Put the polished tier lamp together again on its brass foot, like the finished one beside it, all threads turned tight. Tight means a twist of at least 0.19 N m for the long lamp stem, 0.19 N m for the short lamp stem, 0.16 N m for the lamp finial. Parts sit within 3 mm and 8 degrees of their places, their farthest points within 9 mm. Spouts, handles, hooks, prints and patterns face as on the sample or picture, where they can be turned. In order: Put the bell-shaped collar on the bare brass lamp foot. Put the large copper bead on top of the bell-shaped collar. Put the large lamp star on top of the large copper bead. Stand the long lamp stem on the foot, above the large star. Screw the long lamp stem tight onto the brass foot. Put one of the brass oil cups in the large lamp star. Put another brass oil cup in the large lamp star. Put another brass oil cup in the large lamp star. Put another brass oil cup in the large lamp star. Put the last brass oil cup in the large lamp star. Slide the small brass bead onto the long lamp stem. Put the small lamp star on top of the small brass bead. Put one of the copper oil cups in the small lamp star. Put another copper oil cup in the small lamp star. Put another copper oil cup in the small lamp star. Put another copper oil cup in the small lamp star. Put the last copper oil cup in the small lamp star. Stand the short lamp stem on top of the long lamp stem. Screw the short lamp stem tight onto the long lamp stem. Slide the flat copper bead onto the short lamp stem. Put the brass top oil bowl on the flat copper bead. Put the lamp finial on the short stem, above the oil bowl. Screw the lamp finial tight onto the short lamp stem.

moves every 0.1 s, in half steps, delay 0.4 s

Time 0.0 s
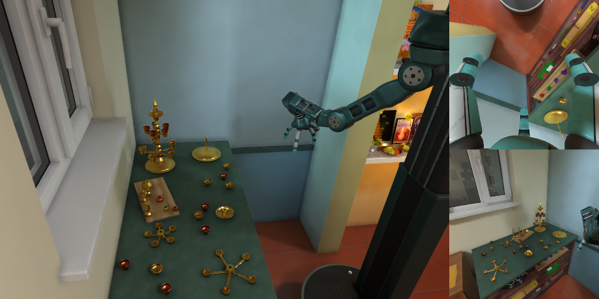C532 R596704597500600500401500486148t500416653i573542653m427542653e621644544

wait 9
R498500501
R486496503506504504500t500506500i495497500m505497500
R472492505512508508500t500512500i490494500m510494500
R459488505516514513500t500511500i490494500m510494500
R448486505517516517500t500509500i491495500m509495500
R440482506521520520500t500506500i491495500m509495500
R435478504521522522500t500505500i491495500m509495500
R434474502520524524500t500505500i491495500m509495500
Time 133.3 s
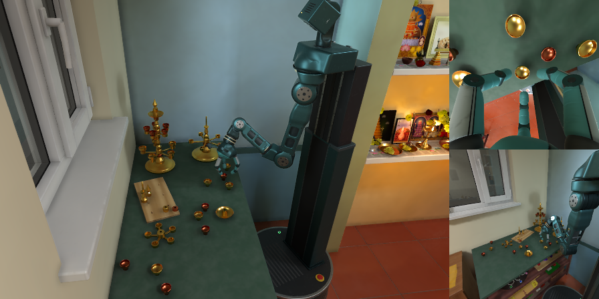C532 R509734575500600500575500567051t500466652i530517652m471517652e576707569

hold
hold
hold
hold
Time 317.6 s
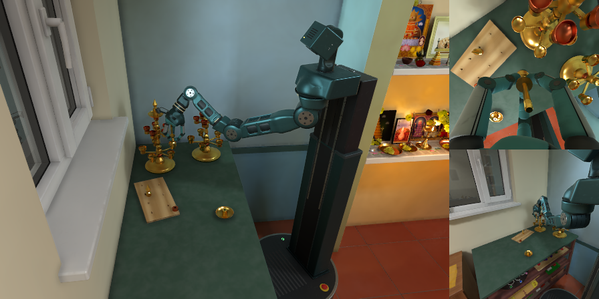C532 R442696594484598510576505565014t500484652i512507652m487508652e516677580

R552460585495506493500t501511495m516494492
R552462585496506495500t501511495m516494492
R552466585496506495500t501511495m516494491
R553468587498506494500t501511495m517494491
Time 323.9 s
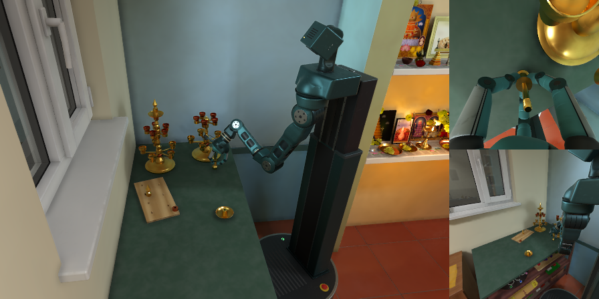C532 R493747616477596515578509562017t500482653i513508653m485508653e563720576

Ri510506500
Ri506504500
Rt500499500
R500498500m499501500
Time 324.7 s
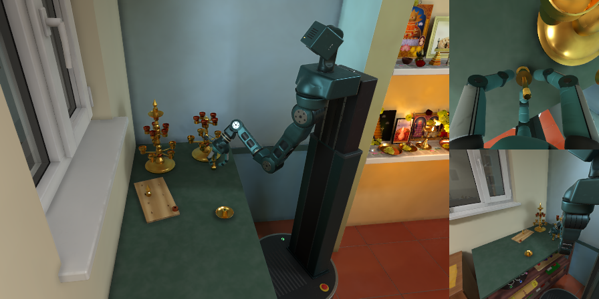C532 R494747616477596515578509562039t500471652i524514652m477513652e564720576

R500412500497504499500t500503499i497498499m504498499
R500424500494510496500t500501500i499500500m501499500
R500446500489520494500t500503499i497498499m504498499
R498468501484528493500t500499501i500500501m499501501
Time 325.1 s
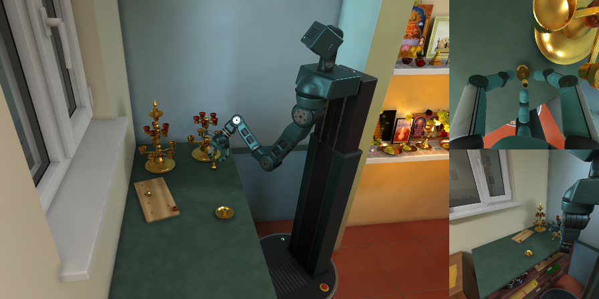C532 R494737616477596516578509562039t500472652i524514652m476514652e562719578

R499482503481530495500
R499484503481530495500
R501490502484526493500
R500498500489520494500
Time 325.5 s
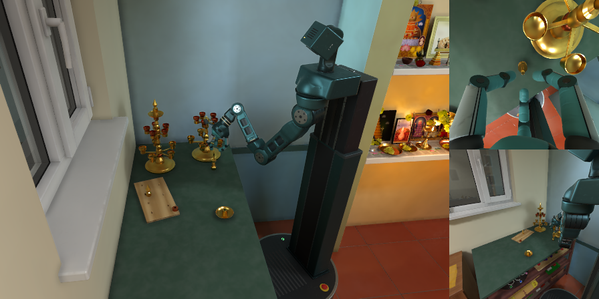C532 R494723616481597512584510553033t500475652i522513652m479512652e555713584

R500512500
R500520500498504501500
R502516499
R502506499500500500500
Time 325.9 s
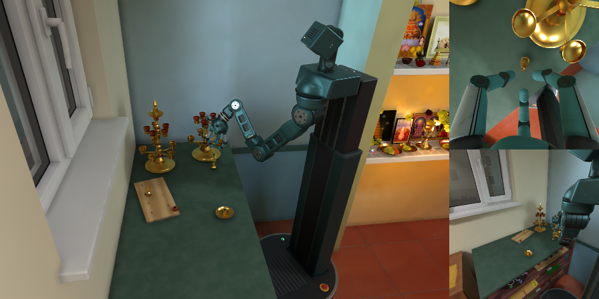C532 R494721616487599503593511534036t500474653i523513653m477513653e552711587

hold
hold
hold
R493510503
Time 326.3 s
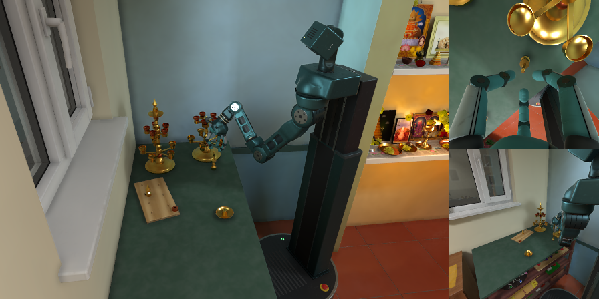C532 R494724616488599502594511531036t500474653i523513653m477513653e553712586

R485524506
R487540505
R491554504
R496568501
R500574500
R500564500
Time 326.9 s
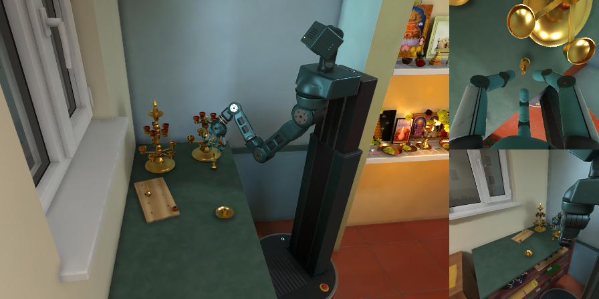C532 R492726617488599502594511531036t500474653i523513653m477513653e553712586

R500548500t500504500i497498500m503498500
R500534500t500506500i495497500m505497500
R499526498t500506500
R499514498t500506500i495497500m505497500
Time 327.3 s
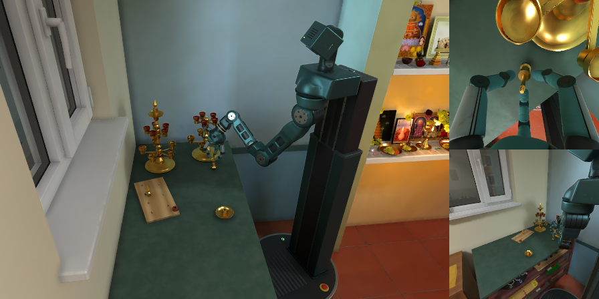C532 R491739617488599502594511531036t500474653i523513653m477513653e557715582

Rt500506500i495497500m505497500
Rt500506500i495497500m505497500
Rt500506500i495497500m506497500
Rt500501499i495497499m501499499
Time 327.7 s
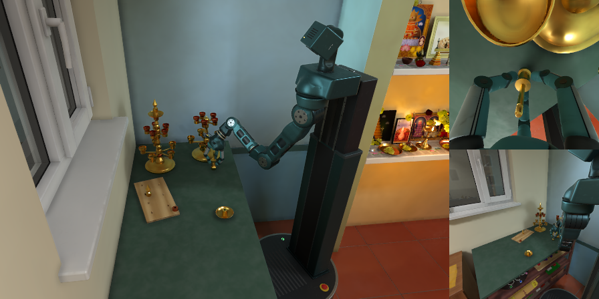C532 R491748617488599502594511531027t500479653i519511653m481511653e559717580

Rt500505498i495497498m506497497
Rt500510495i490494494m512493493
Rt500511495i488493493m514492493
R502498499m513492493
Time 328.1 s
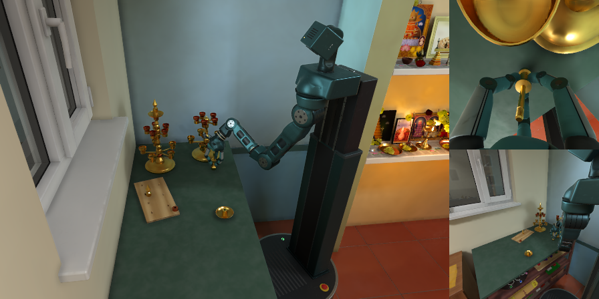C532 R491748617488599502594511531017t500484654i514508653m485509654e559717579

R502486499
R504470499
R510446494t500510495i488493493m514492492
R522430485t500511494i486492491m515491491
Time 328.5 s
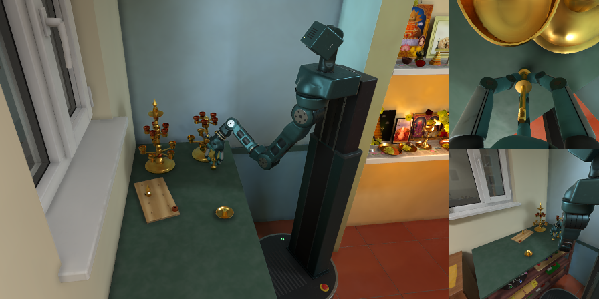C532 R491748617488599502594511531014t500485653i513507653m486508653e559717580

R531422479t500512494i485491490m517490490
R532424479t500513494i484491490
R531436479m518490489
R526450484
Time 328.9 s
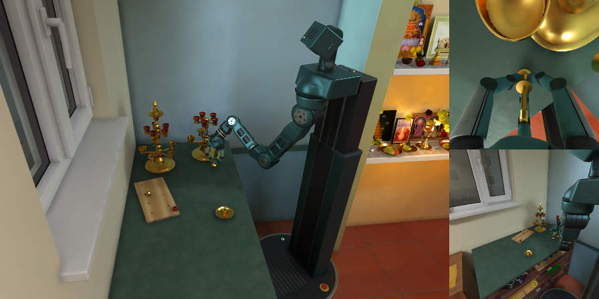C532 R492743617488599502594511531014t500486652i513507653m486508653e559717580

R519470488
R513484490
hold
hold
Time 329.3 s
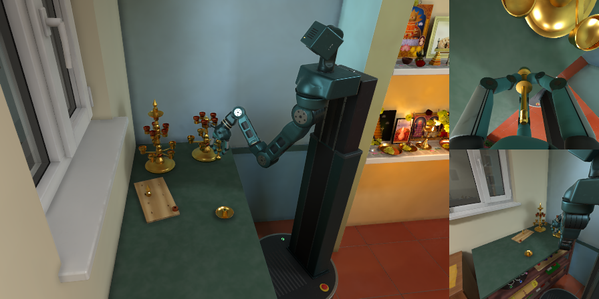C532 R498728612488599502594511531013t500486652i513507652m486508653e558716582

hold
hold
hold
R500508500e500510500
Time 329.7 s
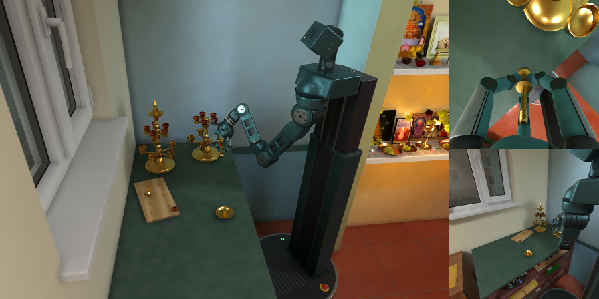C532 R502723610488599502594511531013t500486652i513507652m486508653e558716582

R500524500e500526500
R502540499e500540500
R502542499e500544500
R500534500e498538501
R500518500e498524501
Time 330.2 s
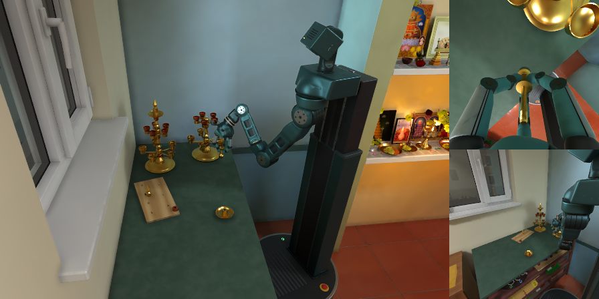C532 R501725610488599502594511531013t500486652i513507652m486508653e558716582

hold
hold
hold
hold
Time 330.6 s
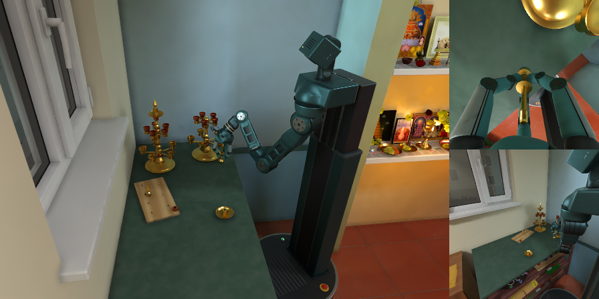C532 R501733610488599502594511531013t500486652i513507652m486508653e558724582

R489486498500498500500
R475470497500494500500
R454452497501488497500
R437440497501486497500
R422432498499484498500
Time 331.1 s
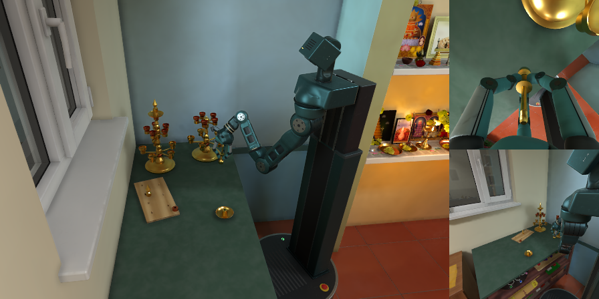C532 R502734610488599502594511531013t500486652i513507652m486508653e558725582

R419428502499482498500
R420424505501482497500
R423420511501484497500
R427416518501486497500
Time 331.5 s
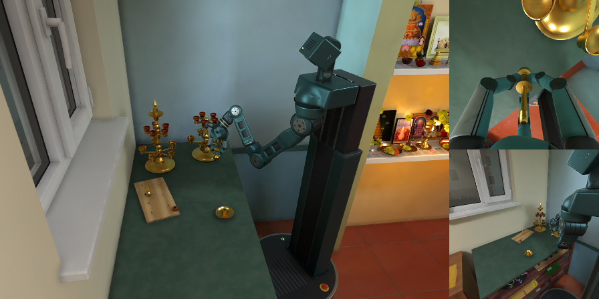C532 R493725610489599502592510538013t500486652i513507652m486508653e548719587

R435414525501488497500
R448412537501492497500
R459410548501494497500
R478412560501496497500
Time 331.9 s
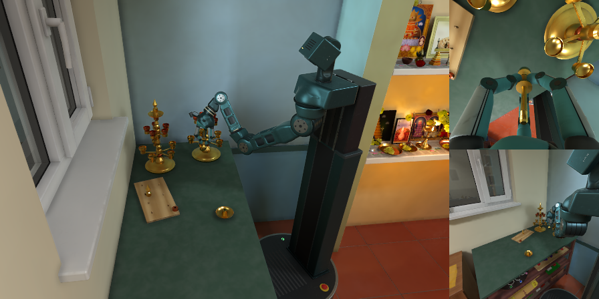C532 R476710611492600500587507549013t500486652i513507652m486508653e532702593

R495416569501498497500t500512494i483492490
R513424577501502497500i483492490
R528432582501506497500i483492490
R543448584501508497500i483492490
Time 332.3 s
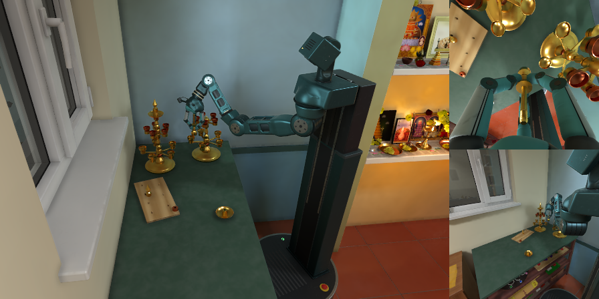C532 R464692618495600500583504555013t500486652i513507652m486508653e522678599

R552462585501508497500i483492490
R554484578499510498500i483492490
R550506567499510498500i483492490
R536530544i483492490
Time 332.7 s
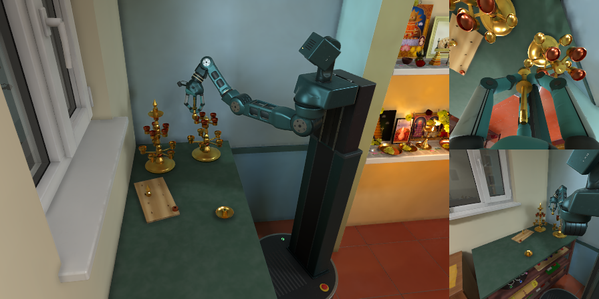C532 R465676634498600500584502554013t500486652i513507652m486508653e524655607

R519544522502502499500i483492490
R507542508i483492490
R501530502i483492490
Ri483492490
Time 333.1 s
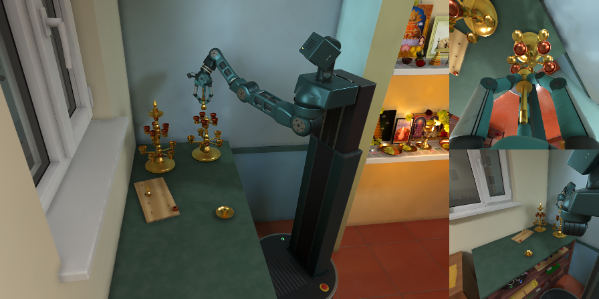C532 R476673650499600500587501549013t500486652i513507652m486508653e532644615

R501502497i483492490
Ri483492490
Ri483492490
Ri483492490
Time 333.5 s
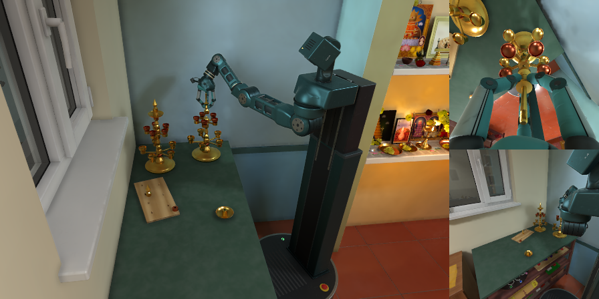C532 R479681654500600500588500548013t500486652i513507652m486508653e533652617

Ri483492490
Ri483492490
Ri483492490
Ri483492490
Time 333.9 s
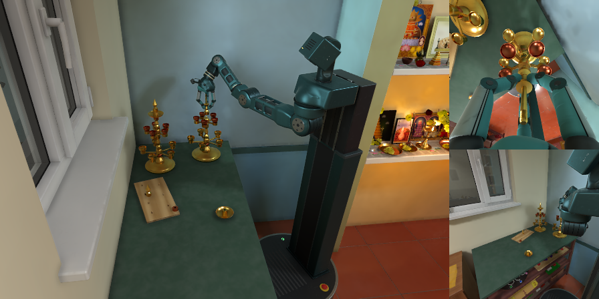C532 R479681653500600501588500548013t500486652i513507652m486508653e533653616

R500502500501502502500i483492490
R502508499502502506500i483492490
R502510499501500508500i483492490
R503510497i483492490
R501506497501500504500i483492490
R501506497i483493490
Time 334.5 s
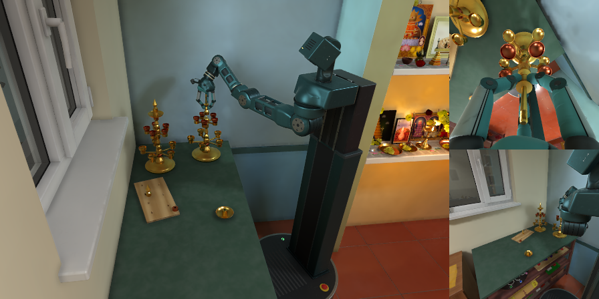C532 R478682653499600501588501547013t500486652i513507652m486508653e533654617

R500506500i483493490
R500508500i483493490
R500508500i483493490
R502508499i483493490
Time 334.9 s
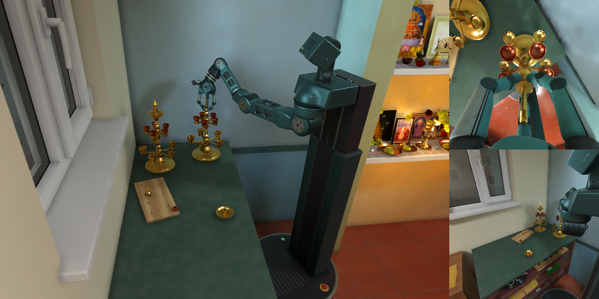C532 R479684653495600502588504547013t500486652i513507652m486508653e534660617

R502504499i483493490
Ri483493490
Ri483493490
Ri483493490
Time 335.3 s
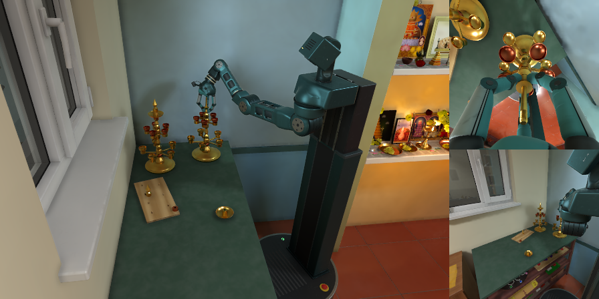C532 R478686653495600502588504547013t500486652i513507652m486508653e534662617

Ri483493490
Ri483493490
Ri483493490
Ri483493490
R500500500499500498500t499511495i483493491m517490490
R500500500498500494500t499510495i485494491m515491490
R500500500496506491500t499509496i486494492m515491492
R501502502496536491500i486495492m514491492
R503502501499570496500t499508496i487495493m513492492
R502502499500588500500i487495493m513492492
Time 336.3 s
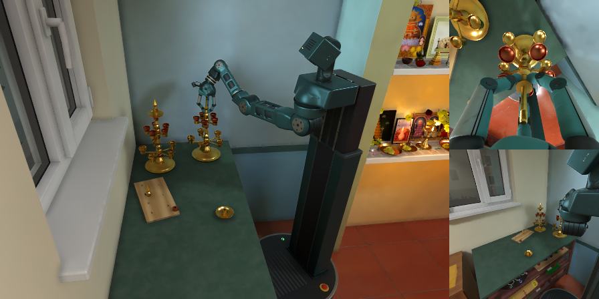C532 R479687653495600502588503547013t500486652i513507652m487508653e534662617

R502502499500592500500i488496493m513492492
R502500499499592498500i488496494
R502502499499586498500t500506498i491497496m510494495
R502502499502554499500t500502499i497499499m503498498
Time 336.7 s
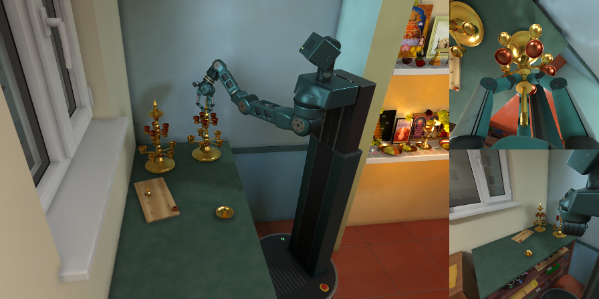C532 R479687653500600500597500524013t500486652i513507652m486508653e533663615

Rt500499500i501500500m499500500
R500504500500500500500t500499500m499501500
R500504500499496498500t500498500i502501500m499501500
R502508499t500497500i502501500m498501500
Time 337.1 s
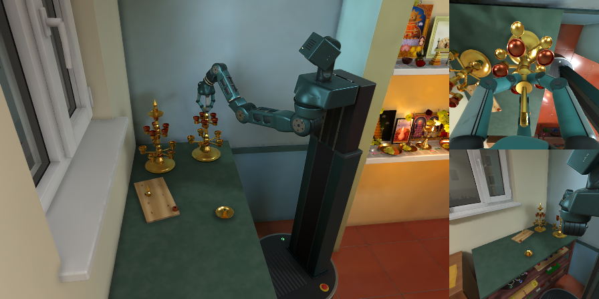C532 R479687653500600499592500460013t500485652i513507652m486508653e530672611

R500514500500490500500
R500512500500456500500t500493500i506503500m494504499
R500506500500418500500t500492500i506503500m494504499
R500500500500396500500t500493500i505503500
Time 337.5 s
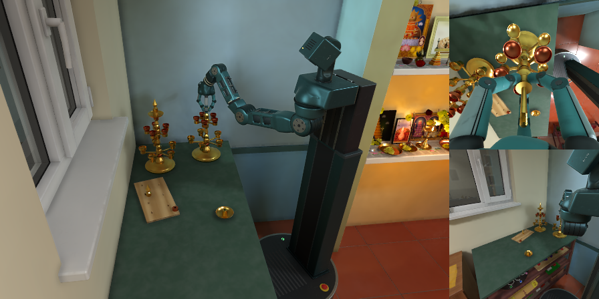C532 R479687653500600500588500453017t500484652i514508652m485509653e530672610

R501498502498394501500t500503500i497499500m503498500
R500496500498410501500t500507500i496498500m506497500
R500498500499424503500t500510500m508495500
R499498498501434502500t500505500i496498500m504498500
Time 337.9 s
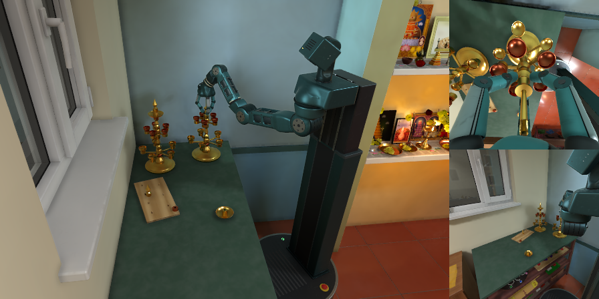C532 R479689653501600500598499481029t500477652i519511652m480511652e531672612

R500500500500458500500t500501500i499500500m501500500
R500500500500488500500t500503498i495497498m504498498
R503500501500528500500t500506497i493496496m508496496
R502500499500560500500
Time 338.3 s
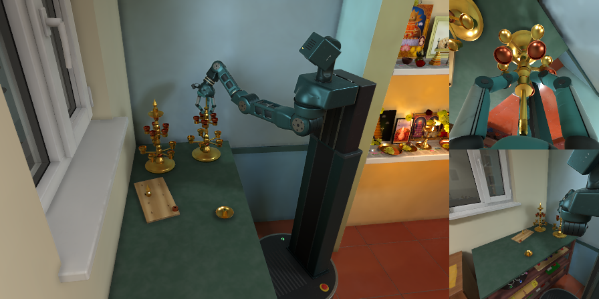C532 R479689653500600500589500546023t500480653i517510652m483510652e533659616

R500500500500582500500t500507497i493496497m508495496
R500500500500594500500t500508497i493496497
R502500499500602500500t500505498i495497498m506497497
R502500499500606500500t500501500i499499500m501499500
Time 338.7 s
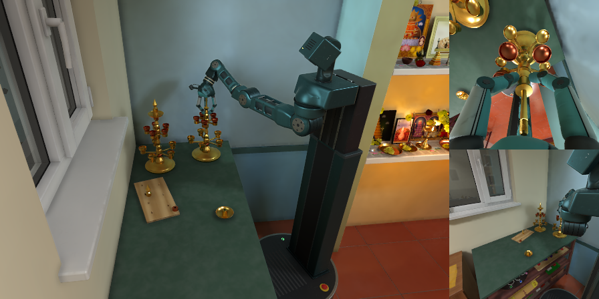C532 R479689653500600500583500556020t500481653i516509652m484509652e533655617

R500500500500594500500t500499500i501500500m499500500
R500500500502552499500t500498500i502501500m499501500
R500500500502502499500t500498500m498501500
R500500500500448500500t500497500i503501500m498501500
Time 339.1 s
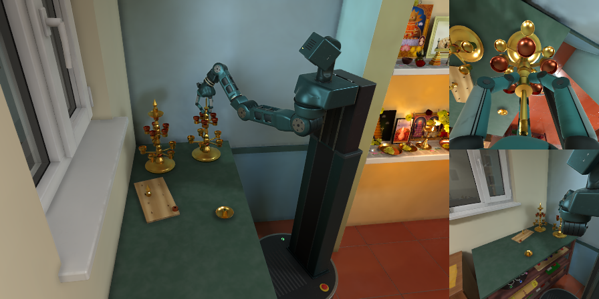C532 R479689653500600500600500494019t500482653i515509652m485509652e532670613

R500500500500410500500t500496500i503502500m497502500
R500500500500394500500
R500500500500398500500t500506500i497498501m504498500
R500498500498412501500t500506500
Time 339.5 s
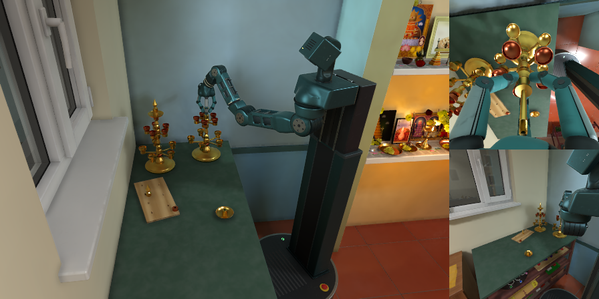C532 R479689653500600500590500456023t500480653i517510652m483510652e530674610

R500498500498424501500t500506500i496498500
R500498500500436500500t500502499i498499499m501499499
R502500499t500505498i495497497m505497497
R502500499501500502500t500508496i491495495m509495495
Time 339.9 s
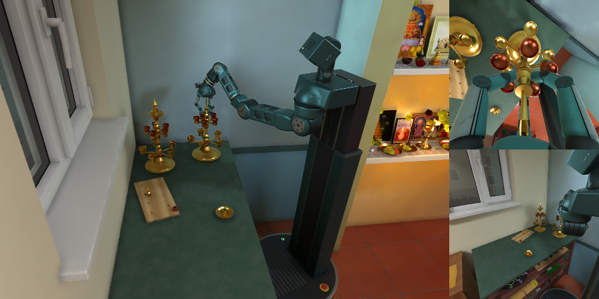C532 R479689653501600500597499523028t500477653i519511652m481511653e533665615

R502500499500538500500m509495495
R502498499500566500500t500506497i493496497m507496497
R502498499500586500500
R502498499500598500500i493496497m507496497
